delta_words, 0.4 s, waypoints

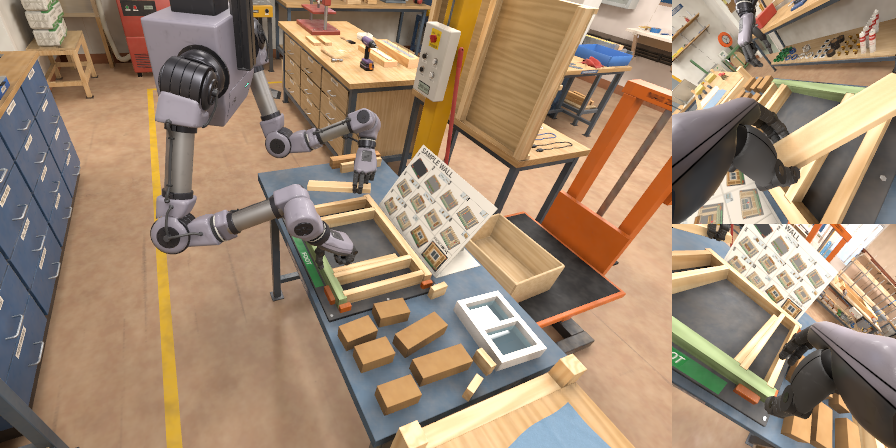R 50 735 723, 0 100 0, 91 0 42, 58, tips 15 10 124, 24 83 125, 5 83 125, -11 40 66, -27 38 59. L 135 739 1118, 0 100 0, 9 0 100, 40, tips 14 -19 124, 23 -74 126, 5 -74 125, -12 -43 56, -28 -40 51. Base. Camera 894, 5 64 77, 100 -8 0

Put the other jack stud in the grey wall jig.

R right 0 close 1t500500500i500500500m500500500r500500500l500500500 L left 5 up 15 near 53 tipnear 22 tipleft 2 close 15t502480496i499511498m500510498r500500500l500500500 B500500500
